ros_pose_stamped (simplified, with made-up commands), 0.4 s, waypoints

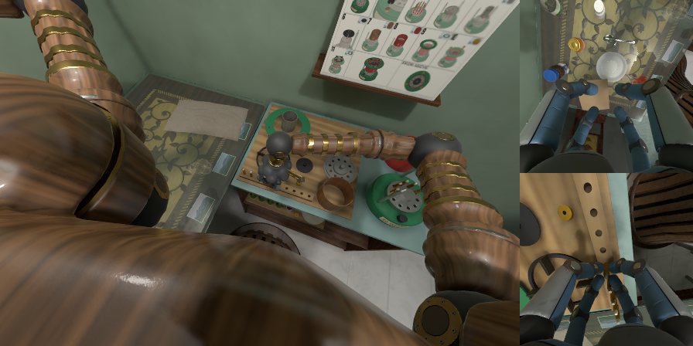R 397 83 828, 0 0 -100, -56 83 0, 18, tips 0 -19 179, 19 0 178, 0 19 179, -19 0 179. L -7 733 1210, 0 0 -100, 88 -47 0, 50, tips 0 35 179, 35 0 178, 0 -35 178, -35 0 178. Base. Camera 91 26 1556, 39 15 -91, 37 -93 0
right_pose: {position: {x: 0.3965, y: 0.0828, z: 0.8276}, orientation: {x: -0.291, y: 0.957, z: 0.000, w: 0.001}}
right_gripper: {position: 0.0182}
right_thumb: {thumb_x: 0.0000, thumb_y: -0.0187, thumb_z: 0.1791}
right_index: {index_x: 0.0192, index_y: -0.0005, index_z: 0.1784}
right_middle: {middle_x: 0.0005, middle_y: 0.0191, middle_z: 0.1793}
right_ring: {ring_x: -0.0186, ring_y: -0.0003, ring_z: 0.1787}
left_pose: {position: {x: -0.0072, y: 0.7332, z: 1.2104}, orientation: {x: 0.856, y: 0.517, z: 0.000, w: 0.000}}
left_gripper: {position: 0.0501}
left_thumb: {thumb_x: 0.0000, thumb_y: 0.0352, thumb_z: 0.1787}
left_index: {index_x: 0.0345, index_y: 0.0000, index_z: 0.1785}
left_middle: {middle_x: 0.0000, middle_y: -0.0345, middle_z: 0.1785}
left_ring: {ring_x: -0.0345, ring_y: 0.0000, ring_z: 0.1785}
base: {forward: 0.0000, left: 0.0000, turn_left: 0.000}

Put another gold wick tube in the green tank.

right_pose: {position: {x: 0.3969, y: 0.0824, z: 0.8280}, orientation: {x: -0.291, y: 0.957, z: 0.000, w: 0.001}}
right_gripper: {position: 0.0072}
right_thumb: {thumb_x: 0.0000, thumb_y: -0.0127, thumb_z: 0.1781}
right_index: {index_x: 0.0152, index_y: -0.0004, index_z: 0.1784}
right_middle: {middle_x: 0.0005, middle_y: 0.0131, middle_z: 0.1783}
right_ring: {ring_x: -0.0136, ring_y: -0.0003, ring_z: 0.1787}
left_gripper: {position: 0.0505}
left_index: {index_x: 0.0349, index_y: 0.0000, index_z: 0.1786}
left_middle: {middle_x: 0.0000, middle_y: -0.0349, middle_z: 0.1786}
left_ring: {ring_x: -0.0349, ring_y: 0.0000, ring_z: 0.1786}
